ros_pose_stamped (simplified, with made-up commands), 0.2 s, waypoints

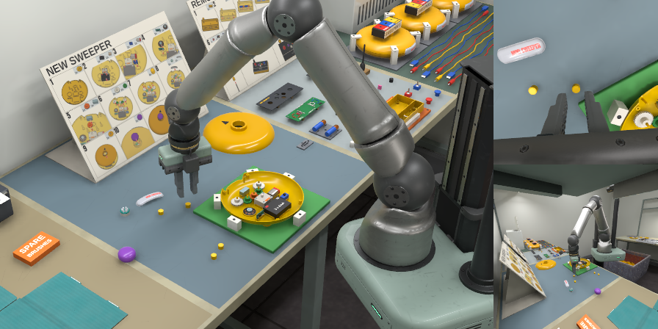R 368 -363 51, 0 0 -100, -100 -7 0, 22. Base. Camera 764 989 1112, -30 -76 -58, -93 37 0
pose: {position: {x: 0.3678, y: -0.3631, z: 0.0509}, orientation: {x: -0.731, y: 0.683, z: 0.001, w: 0.000}}
gripper: {position: 0.0217}
base: {forward: 0.0000, left: 0.0000, turn_left: 0.000}

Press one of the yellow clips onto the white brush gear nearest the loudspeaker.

pose: {position: {x: 0.3674, y: -0.3630, z: 0.0324}, orientation: {x: -0.730, y: 0.684, z: 0.000, w: 0.000}}
